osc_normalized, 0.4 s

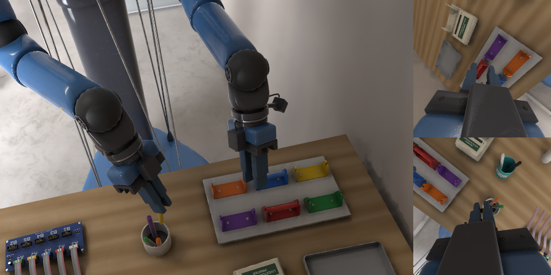R 484 -16 128, 48 24 -85, 62 -78 13, 9. L 499 179 123, 51 -10 -85, -85 -22 -49, 26. Camera 849 -59 833, -55 21 -81, 37 93 -1

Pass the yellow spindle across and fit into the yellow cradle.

[0.001, 0.032, 0.119, 0.319, 0.215, -0.235, 1.00, -0.113, -0.231, 0.159, -0.291, 0.043, 0.141, 0.46]
